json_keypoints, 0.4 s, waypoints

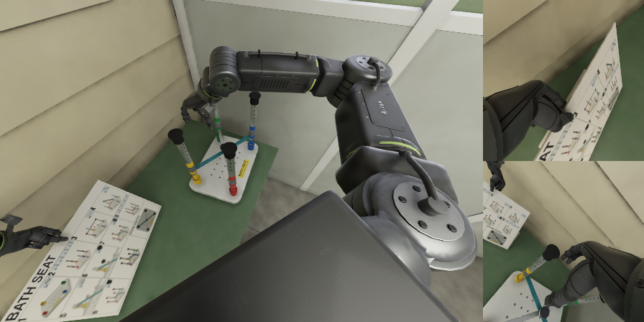R 520 -107 485, 4 1 -100, 79 61 4, 69, tips 12 -1 105, 20 80 106, 5 80 106, -8 34 55, -18 32 50. L 481 432 250, -33 -48 -81, -77 -35 52, 0, tips 16 -32 103, 17 -44 104, 3 -38 102, -9 -35 47, -18 -35 43. Base. Camera 117 -34 833, 49 -28 -82, -49 -87 0
{"right": {"points": [514.8, -107.7, 604.8, 484.8, -133.9, 483.2, 554.9, -79.8, 486.6], "thumb": [12.4, -1.4, 104.6], "index": [20.2, 79.8, 105.5], "middle": [4.9, 79.9, 105.6], "ring": [-8.1, 34.0, 55.1], "little": [-17.9, 32.3, 50.0]}, "left": {"points": [521.0, 489.3, 347.4, 473.5, 428.4, 255.1, 488.9, 435.5, 244.6], "thumb": [15.8, -32.2, 102.8], "index": [17.3, -43.6, 104.2], "middle": [2.8, -37.9, 101.6], "ring": [-8.8, -35.3, 47.1], "little": [-18.4, -34.9, 42.6]}, "base": [0.0, 0.0, 0.000]}

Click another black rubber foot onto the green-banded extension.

{"right": {"points": [514.6, -108.7, 604.8, 484.4, -134.9, 483.2, 554.9, -80.5, 486.6], "thumb": [12.4, -1.3, 104.6], "index": [20.2, 79.9, 105.5], "middle": [4.9, 80.3, 105.5], "ring": [-8.2, 33.8, 53.4], "little": [-17.7, 32.5, 49.4]}, "left": {"points": [511.2, 503.6, 347.3, 461.8, 444.1, 255.0, 477.5, 450.7, 244.5], "thumb": [10.7, -53.3, 91.8], "index": [16.5, -29.5, 97.2], "middle": [3.8, -34.0, 98.7], "ring": [-8.8, -36.3, 47.1], "little": [-17.8, -34.2, 43.2]}, "base": [-0.2, 0.4, 0.000]}
